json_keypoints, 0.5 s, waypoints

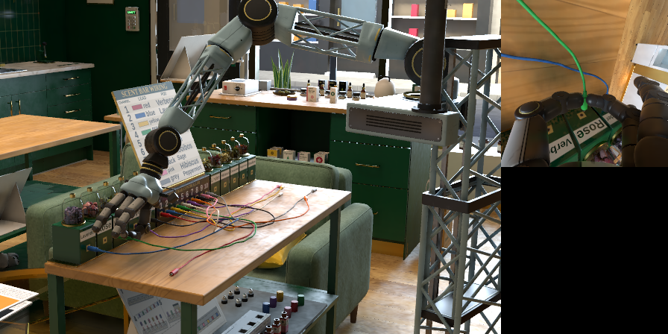R 521 714 934, -6 53 -85, -25 81 52, 3, tips 0 -14 157, 30 95 176, 0 13 160, -30 94 177. Base. Camera -1015 1937 1569, 65 -73 -22, -74 -67 2
{"arm": {"points": [528.2, 651.2, 1036.3, 524.3, 705.1, 928.5, 518.6, 723.8, 940.5], "thumb": [0.0, -13.5, 157.4], "index": [30.3, 94.8, 175.9], "middle": [0.0, 12.6, 160.3], "ring": [-30.3, 94.5, 176.7]}, "base": [0.0, 0.0, 0.000]}

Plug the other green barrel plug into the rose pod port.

{"arm": {"points": [536.7, 658.9, 1022.2, 534.9, 715.6, 916.0, 530.3, 731.9, 926.7], "thumb": [0.0, -5.1, 151.4], "index": [30.3, 90.8, 177.9], "middle": [0.0, -2.9, 151.3], "ring": [-30.3, 91.9, 177.7]}, "base": [0.4, 0.0, 0.000]}
